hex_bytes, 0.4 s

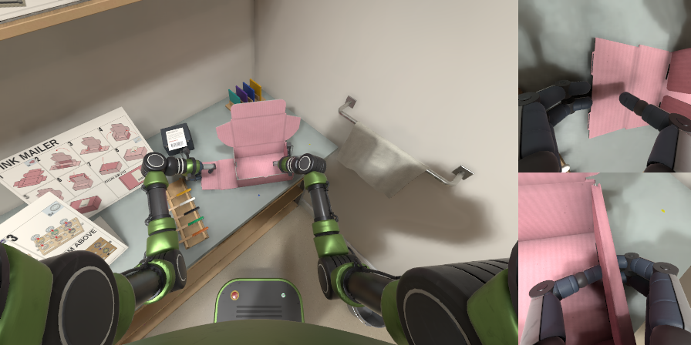R 127 787 552, 7 75 66, 99 -14 5, 2, tips 0 -9 126, 12 10 130, -12 10 130. L -229 783 480, 26 91 31, 93 -32 16, 35, tips 0 28 130, 12 -26 130, -12 -23 130. Base. Head 0 58. Camera 800, 0 85 53, 100 0 0

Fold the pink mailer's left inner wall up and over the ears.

800800800800800800FFF80080080080080080080080080080F9607DE83280480FB3D8008008008008008008007E57FE800800800800800
